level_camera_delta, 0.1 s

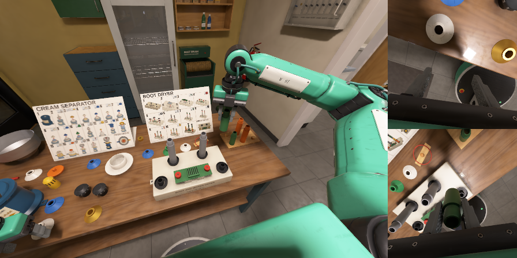R 126 311 411, 1 100 0, 97 0 -26, 33. L -507 521 64, 0 100 0, 91 0 42, 74. Base. Head -15 42. Camera 616, 0 67 74, 100 0 0

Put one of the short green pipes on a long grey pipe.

R444505496500500501491 L500500500 B500500500
